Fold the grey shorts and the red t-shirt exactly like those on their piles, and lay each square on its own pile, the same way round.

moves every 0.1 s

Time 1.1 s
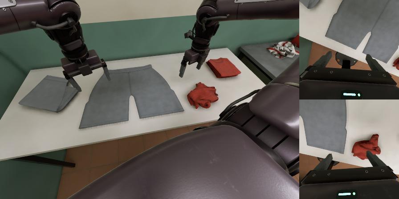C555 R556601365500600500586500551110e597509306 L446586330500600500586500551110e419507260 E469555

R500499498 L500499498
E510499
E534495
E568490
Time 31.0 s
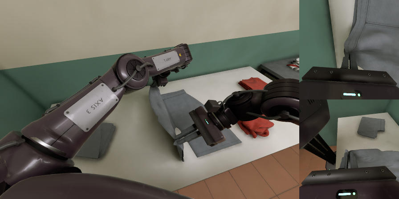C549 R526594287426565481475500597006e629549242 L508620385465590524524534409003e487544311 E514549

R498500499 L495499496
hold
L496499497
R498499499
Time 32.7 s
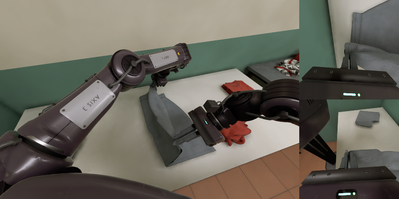C549 R525594286426564481475500597006e627549242 L506620385464590524524534409003e483542312 E514549

hold
hold
hold
hold
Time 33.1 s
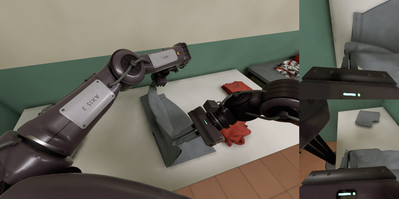C549 R526594286426565481475499597006e630549242 L507620385465590524525534409003e486542313 E514549

hold
hold
hold
hold
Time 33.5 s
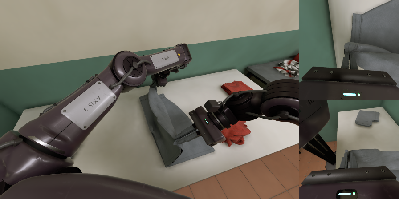C549 R526594287426564481475500597006e628549242 L507620385464590524524534409003e485543312 E514549

hold
hold
hold
hold
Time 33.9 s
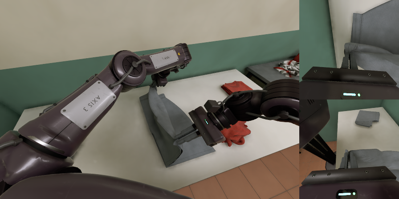C549 R526594287426564481475500597006e629549242 L507620385465590524524534409003e485543312 E514549

hold
hold
hold
hold
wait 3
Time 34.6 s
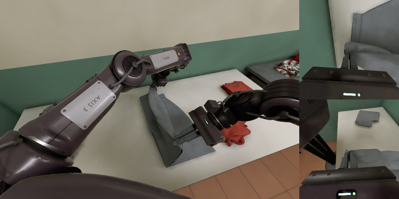C549 R526594287426564481475500597006e629549242 L507620385465590524524534409003e485543312 E514549

R506502501500500501500
R513506503499500502500
R519509504499500502500 L498499497
R523510504499500502500
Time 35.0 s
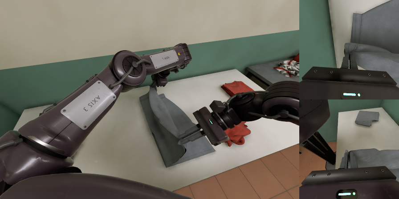C549 R531597288424562481475500597006e630550239 L507620385465590524524534409003e485543312 E514549

R525511505499500503500
R526512506499499504500
R527512506499499503500
R527512506499500503500
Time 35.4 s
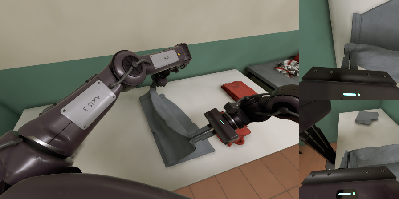C549 R543602291421558479474500597006e631551235 L507620385465590524524534409003e485543312 E514549

R526511506499500503500
R524510505499500503500
R519508504500500502500
R515507502500500501500
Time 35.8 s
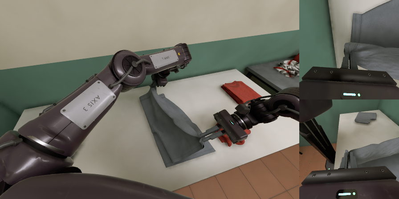C549 R554607294419554479475500597006e631551235 L507620385465590524524534409003e485543312 E514549

R508503501
hold
hold
hold
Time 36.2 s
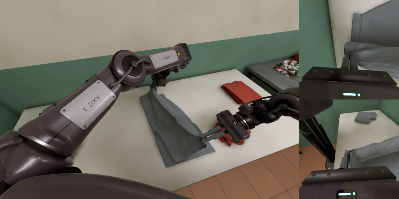C549 R557608294418554479475500597006e631551235 L507620385465590524524534409003e485543312 E514549

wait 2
R498500499
L496499497 B500499500
R497499498 L495499497 B501498500
R496499497 L494499497 B502498500
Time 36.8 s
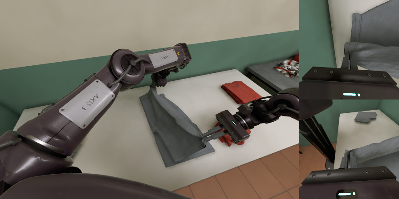C549 R556608294418554479474500597006e631551235 L507620385465590524524534409003e484542313 E514549

R495499498 L494499497 B502497500
R494499498 L493499497 B503496500
R493499496 L492499496 B503495500
R493499496 L492500495 B504495500
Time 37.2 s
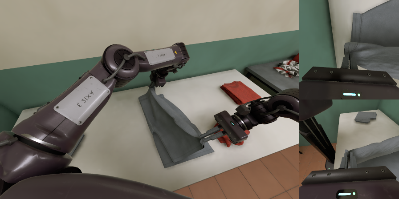C549 R554608293418554478474500597006e631552234 L505620384465590524524534409003e480540314 E514549

R492499497 L491500495 B504494500
R491499496 L490499496 B505493500
R490499496 L488499496 B505492500
R489499496 L488499495 B506491500
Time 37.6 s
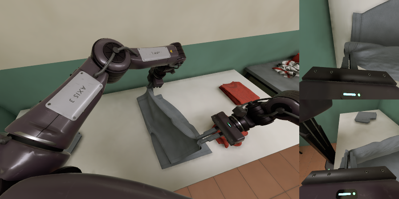C549 R551608292418554479474500597006e631552234 L502620383465590524524534409003e475537317 E514549

R488500495 L488499495 B506491500
R488500495 L487499495 B507490500
R487499495 L486499494 B507490500
R486499494e500499503 L486499494 B508489501
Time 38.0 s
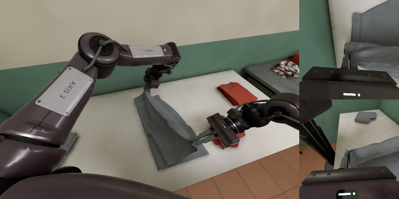C549 R547608291418554479474500597006e632553234 L497620381465590525524534409003e468534319 E514549

R486499494 L485499494 B508489500
R486499495 L484499495 B508488500
R485499494 L485500494 B508488500
R484499493 L484499493 B509487501
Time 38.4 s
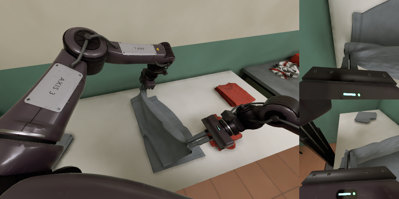C549 R540608288418554479475500597006e631553234 L490620379465590524524534409003e460532319 E514549

R484499493 L483499494 B509487500
R483499494 L483499494 B509486500
R483499494 L483500494 B509486500
R483499493 L483499493 B509486500
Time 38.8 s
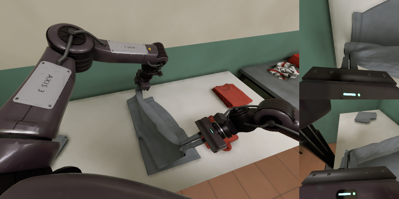C549 R533608286418554479474500597006e631554236 L483620376465590524524534409003e452530320 E514549

R484500493 L483499493 B509487500
R483499494 L482499494 B510486500
R483499494 L482499494 B510486501
R483500494 L483500494e488495498 B510486501
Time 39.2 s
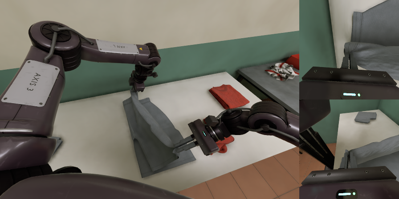C549 R526608284418554479474500597006e630556238 L476620374465590524525534409003e444529319 E514549

R484500493 L484500493e488496498 B509486500
R484499493 L483499493 B509486500
R483499492 L483499493 B509486500
R483499493 L483499494 B510487500
